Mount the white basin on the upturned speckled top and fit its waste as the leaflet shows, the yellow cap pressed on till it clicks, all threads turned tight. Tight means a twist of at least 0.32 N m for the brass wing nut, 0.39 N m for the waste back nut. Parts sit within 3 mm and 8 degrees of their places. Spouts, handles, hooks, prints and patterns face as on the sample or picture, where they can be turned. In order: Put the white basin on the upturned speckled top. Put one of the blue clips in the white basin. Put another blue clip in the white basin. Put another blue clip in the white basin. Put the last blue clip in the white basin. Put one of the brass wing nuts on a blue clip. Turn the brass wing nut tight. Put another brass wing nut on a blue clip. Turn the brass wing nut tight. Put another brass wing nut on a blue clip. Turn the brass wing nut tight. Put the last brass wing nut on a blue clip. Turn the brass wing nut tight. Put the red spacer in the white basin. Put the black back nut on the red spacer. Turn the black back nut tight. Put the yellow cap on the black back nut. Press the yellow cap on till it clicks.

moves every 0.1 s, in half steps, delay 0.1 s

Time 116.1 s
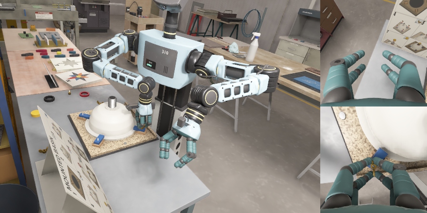C530 R500661482500600500468500595000t518491629i519505628m481508629r481494628e431596514 L527618381464579450419500558038t518527631i519473631m481473631r481527630e611568450

R500496502502640500500t501515492i500478486m500478487
R500496502502632500500
R500496502502596500500
hold
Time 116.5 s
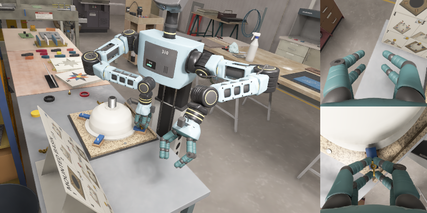C530 R500661482500600500544500590000t519491629i519505628m481508629r481494628e431600515 L527618380464579450419500558038t518527631i519473631m481473631r481527630e611568450

hold
Rt500515492i500477485
hold
hold
